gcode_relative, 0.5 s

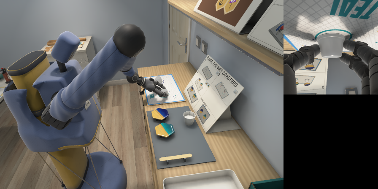R 639 116 40, 73 27 -63, -28 96 8, 41, tips 0 -32 176, 15 34 178, -15 30 178. Base. Camera 574 -976 746, -7 83 -55, 100 2 -8

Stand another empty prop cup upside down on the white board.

G91 G1 X-4.5 Y1.2 Z0.6 A0.2 B-0.1 C-0.1 S26.8
